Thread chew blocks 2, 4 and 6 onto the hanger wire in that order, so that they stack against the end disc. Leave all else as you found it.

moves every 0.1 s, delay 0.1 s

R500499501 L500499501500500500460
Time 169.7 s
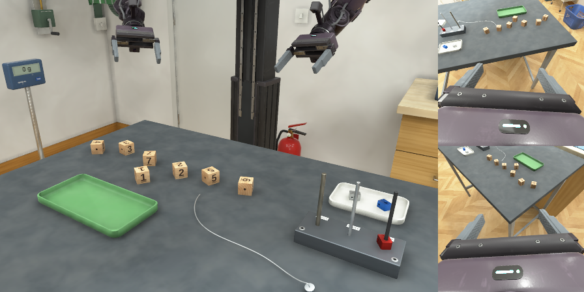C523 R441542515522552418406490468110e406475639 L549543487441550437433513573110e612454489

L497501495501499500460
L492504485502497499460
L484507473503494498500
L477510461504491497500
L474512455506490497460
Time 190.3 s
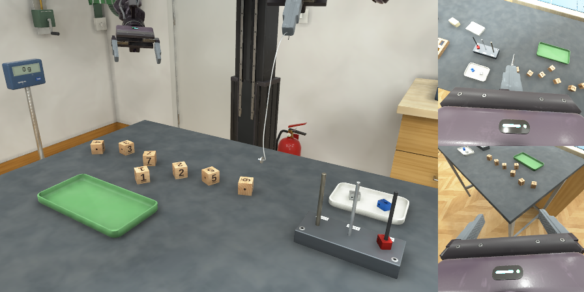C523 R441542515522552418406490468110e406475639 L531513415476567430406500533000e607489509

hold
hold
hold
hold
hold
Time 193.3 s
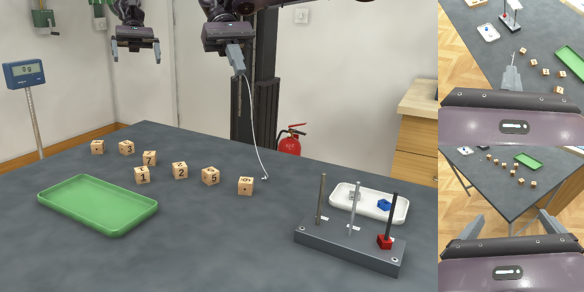C523 R441542515522552418406490468110e406475639 L511538443527562426406500466000e587487481

L480533504506497503500
L479532501506497503500
L477530498507496503500
L476527494507496503500
L476524491506496503500
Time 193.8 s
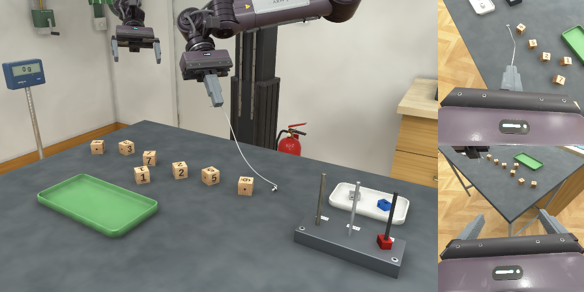C523 R441542515522552418406490468110e406475639 L499556443529572437409500459000e573499484

L476524490506496503500
L476524489506496503500
L476523489505497504500
L477522490505497504500
L480521490504497503500
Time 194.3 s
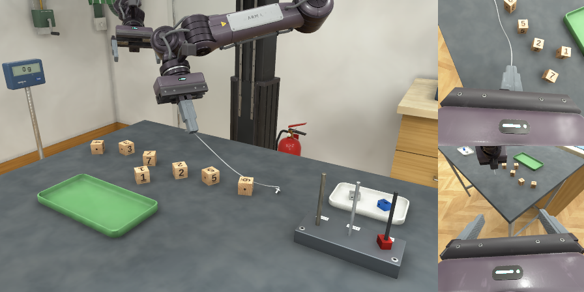C523 R441542515522552418406490468110e406475639 L485570436529580447412500452000e556506487

L482519490504498503500
L484517492504499503500
L487515494503499502500
L492511496
L496506499501500501500
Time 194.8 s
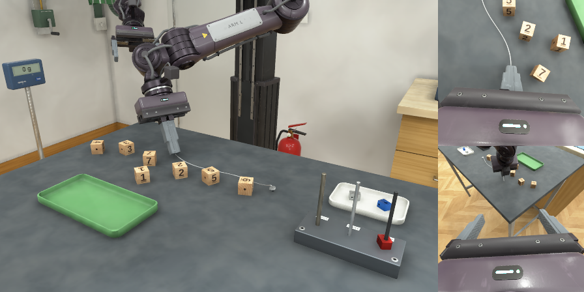C523 R441542516522552418406491468110e406475639 L477579432528584454414501449000e542506488

hold
hold
hold
L501501500500500500516
hold
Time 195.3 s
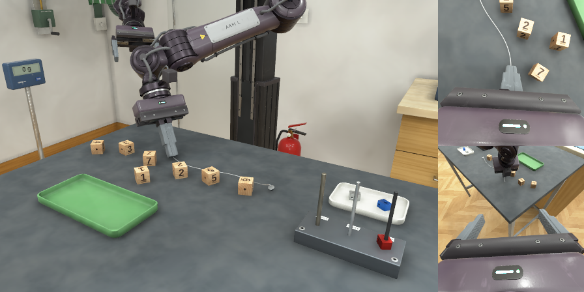C523 R441542516522552418406490468110e406475639 L475581432528585455414501449000e540506488

hold
hold
hold
hold
hold
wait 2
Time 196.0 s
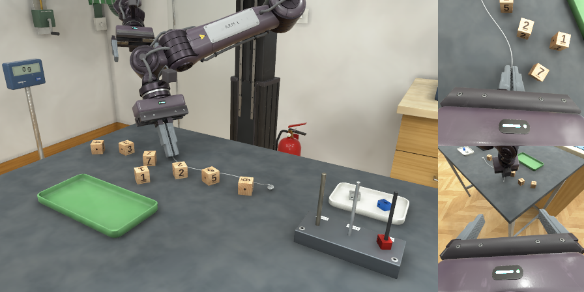C523 R441542516522552418406490468110e406475639 L475581432528585455414501449003e540506488

hold
L500500499
L501495499
L501487499500501501531
L498478501500502501500
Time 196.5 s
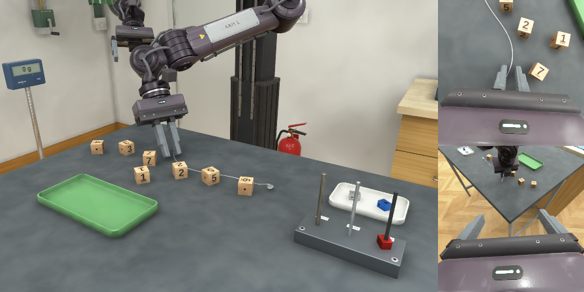C523 R441542515522552418406491468110e406475639 L475580432528585455414501449016e540506488

L492472504500503501500
L477477507502507501500
L461489510503512501500
L450496513504515501500
L446499514505517502500
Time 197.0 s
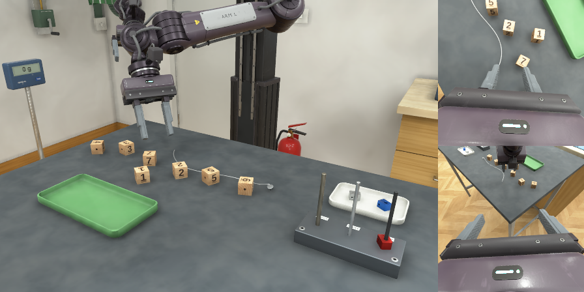C523 R442542516522552418406490468110e406475639 L465570434521586454409500459046e537505488

L445499515505517502500
L447499515505516502500
R502499501 L456499513504514501500
L469499509503511501500
L484499505502506501500
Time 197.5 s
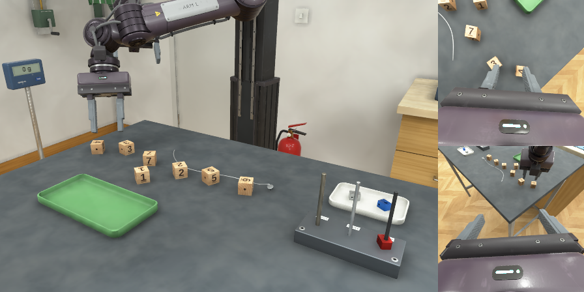C523 R441542516522552418406491468110e406475639 L436570441506591458401501488046e516498490

L496499502
hold
hold
hold
hold
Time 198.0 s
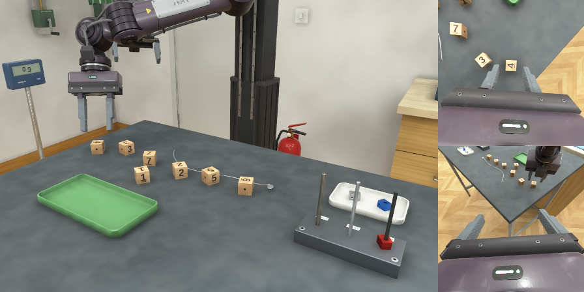C523 R441542516522552418406491468110e406475639 L431570443503591460400500493046e512496490

hold
L502500499
hold
hold
L503507497500499500500
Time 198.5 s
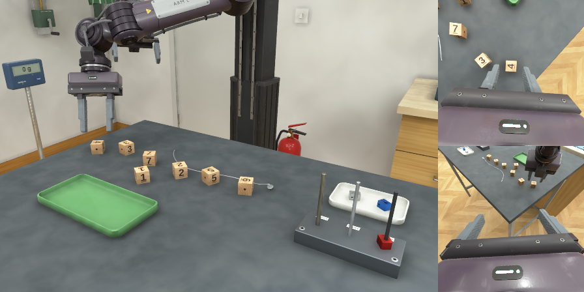C523 R441542516522552418406491468110e406475640 L431570442503591460400500493046e512496490

L503515495500498500500
L502517496
L501515498
L502513499
L502510500
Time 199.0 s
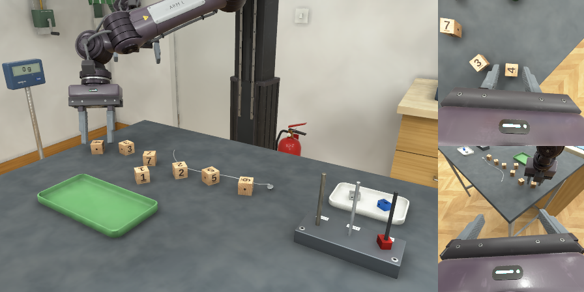C523 R441542516522552418406491468110e406475639 L431578440504592460400501491046e508493492

L502505501
hold
hold
L503499501500499500460
L503499501500499500460
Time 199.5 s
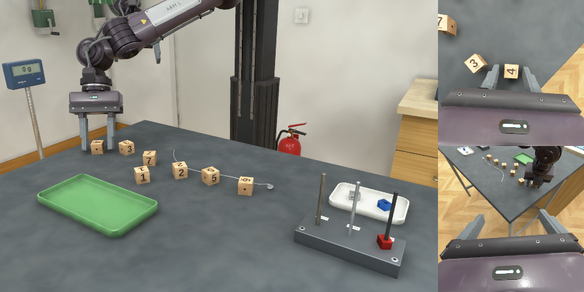C523 R441542516522552418406491468110e406475639 L431581440504591460400500491046e505492493

L502498501500500501460
hold
hold
L502499501500500500467
hold
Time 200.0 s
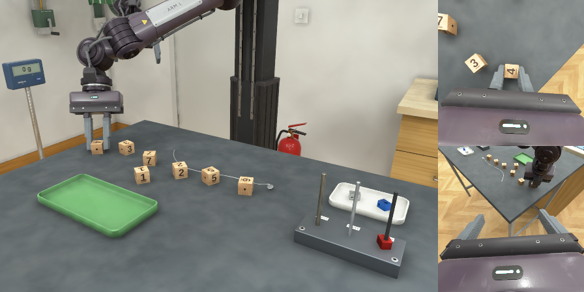C523 R441542516522552418406491468110e406475639 L431581440504591460400500491024e506492493

hold
hold
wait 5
L503499501
hold
hold
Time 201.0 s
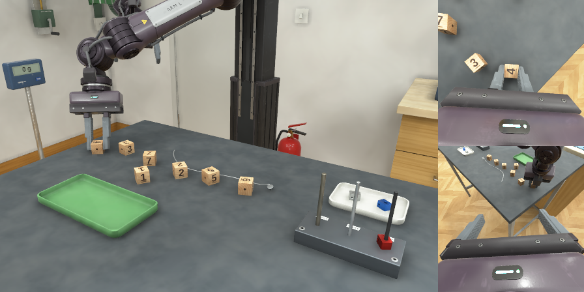C523 R441542516522552418406491468110e406475639 L431581440504591460400500491024e506492493

L503491501
L504482501
L510477505500497500500
L519477511500493500500
L534485519500487500500
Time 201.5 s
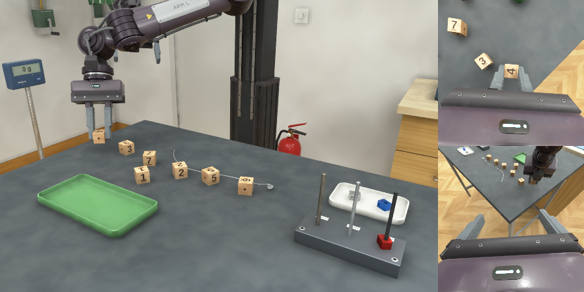C523 R441542516522552418406491468110e406475639 L434573442505591460401500488024e512496491

L545495526500483500500
L549501529500481499500
L547504528500481499500
L535510521500486500500
L522516513500492500500
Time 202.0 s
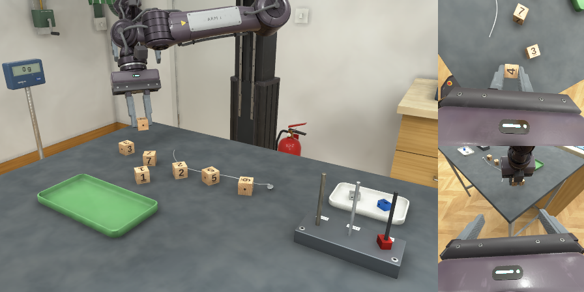C523 R441542516522552418406491468110e406475640 L455571455516591462408500461024e532509496

L510518506500496499500
L504517501
L501511500
L501505501500500501513
L501502501
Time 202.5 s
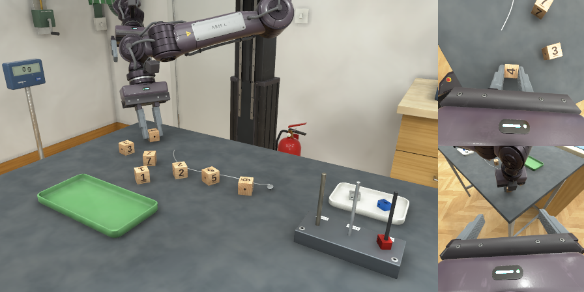C523 R441542515522552418406491468110e406475639 L460580458519591464411500454024e535510497

hold
hold
hold
hold
hold
L502499500
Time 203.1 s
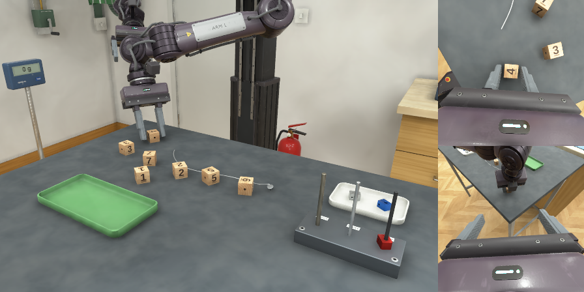C523 R441542516522552418406491468110e406475639 L460581458519591464411500453037e535510497

hold
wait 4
L500499499
hold
hold
L502500501
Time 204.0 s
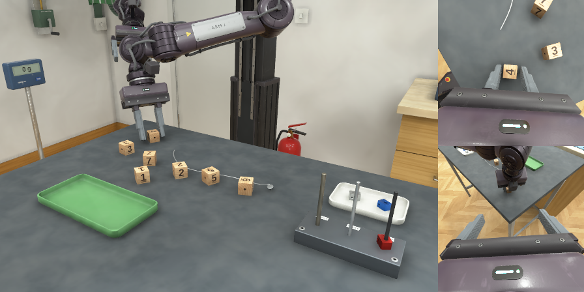C523 R441542516522552418406491468110e406475639 L460580458519591464411500453037e535510497

hold
L502498500
L501491500
L502483499500500500506
L506477494501502500500
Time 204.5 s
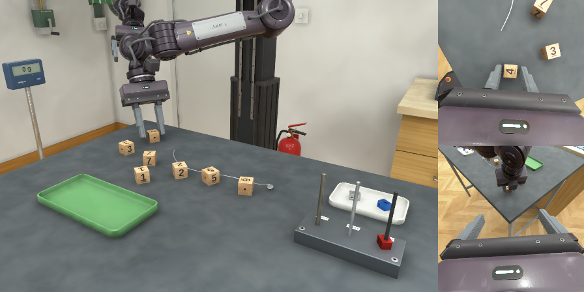C523 R441542516522552418406491468110e406475639 L460578458519591464411500454037e535510497

L513476488501504500508
L523484476500508500500
L532494465501511500500
L537499460501513500500e530500497
L537500459501514501500
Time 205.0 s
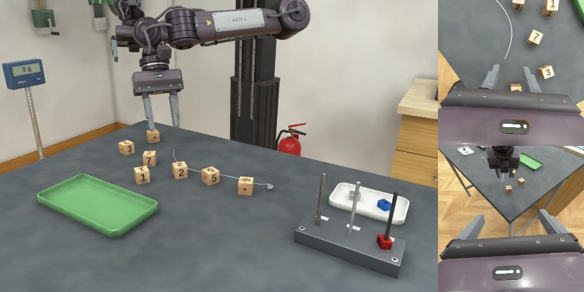C523 R441542516522552418406491468110e406475639 L469570448515592463407500464045e545511496

L537499459501514501500
L536499460501513500500
L536500460500513500500
L537500460500513500500
L538500460501513500500
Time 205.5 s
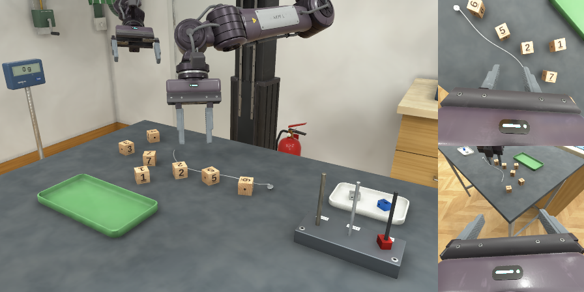C523 R441542516522552418406491468110e406475639 L489570425504592462401500489045e559510494

L537499460501513500500
L536499460501513500500
L535499462501513500500
L528499470501510500500e505488486
L520499480500507500500
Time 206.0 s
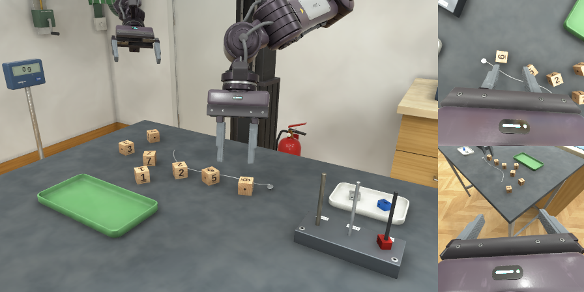C523 R441542515522552418406490468110e406475639 L510570401494593464401500517045e567502485

L510499491500504500500
hold
hold
hold
hold
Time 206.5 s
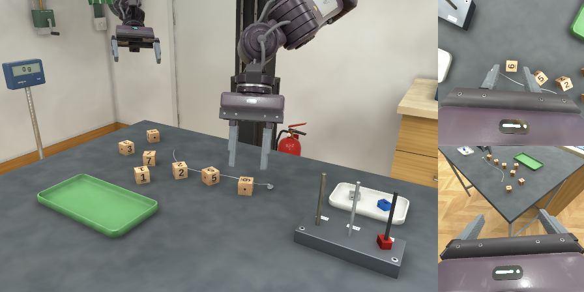C523 R441542515522552418406490468110e406475639 L514570397492593465402500522045e568500483

L501499501
hold
L500499502
hold
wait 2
L500506499500496500491
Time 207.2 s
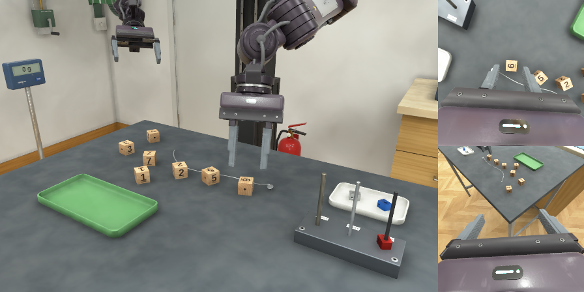C523 R441542515522552418406490468110e406475639 L514570397493593465402500521045e568500483

L500513496500493500500
L500516497
L500514500500498500500
L501512501
L501509501
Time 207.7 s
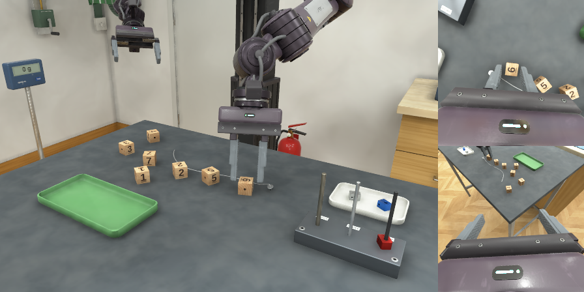C523 R441542515522552418406490468110e406475639 L513577396495594465401500515036e565500482

L501505501
hold
hold
L500499502499500500464
hold
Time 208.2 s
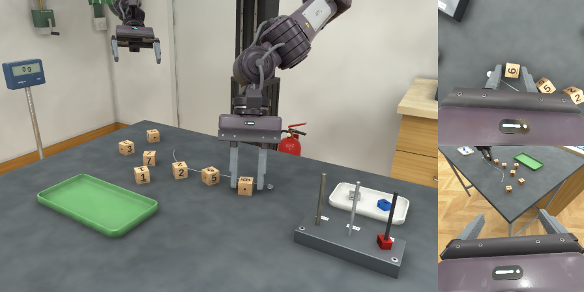C523 R441542515522552418406490468110e406475639 L514580396495594465401500514036e565500482

hold
hold
hold
hold
hold
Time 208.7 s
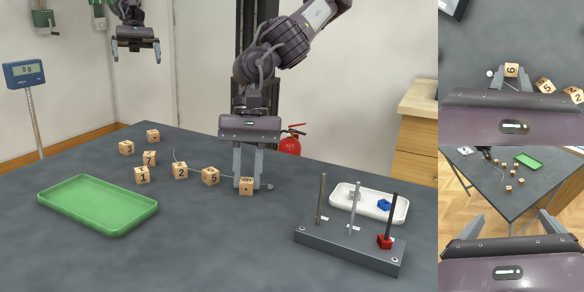C523 R441542515522552418406490468110e406475639 L514580396495593464401500514024e565501483

hold
L501489501
L499480502
L493476510500498500500
L485478520501495500500
L475487532501492500500e490514515
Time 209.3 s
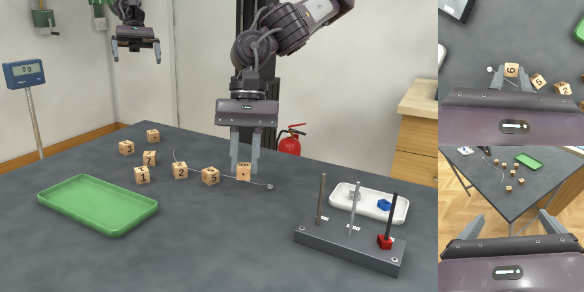C523 R441542515522552418406490468110e406475639 L511572398496593464401500512024e567501483

L466496542500489500500e486517520
L463501547500488500500e485516519
L462500547500488500500e484513516
L463500546500489500500e482511514
L463501546500489500500
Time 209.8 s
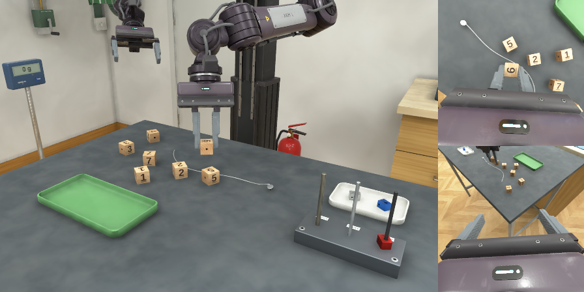C523 R441542516522552418406491468110e406475639 L492570421503593464400500492024e561509493

L464501546500488500500
L464500546500488500500
L463500546500488500500
L463500546500489500500
L464501546500489500500
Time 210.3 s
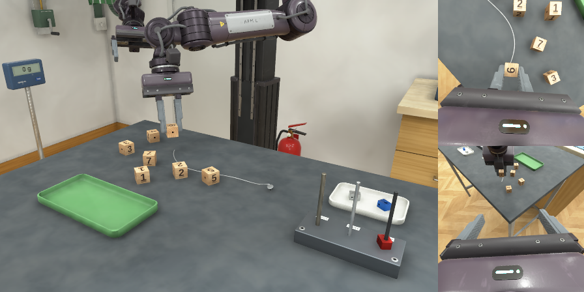C523 R441542516522552418406490468110e406475639 L471571446511593466405500469024e549512498

L465501544500489500500
L472500536500491500500
L481500526500494500500
L491500513501497501500
L499499504501499501500
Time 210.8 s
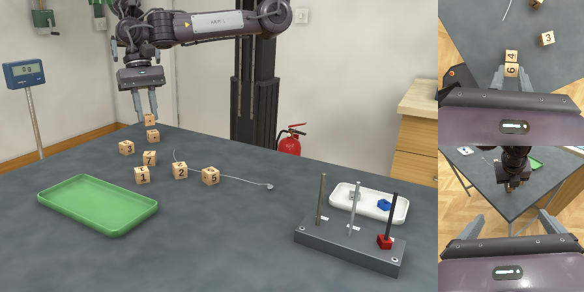C523 R441542516522552418406491468110e406475639 L456572465517593468411500454024e535512501

L502499500
hold
hold
hold
L502506501
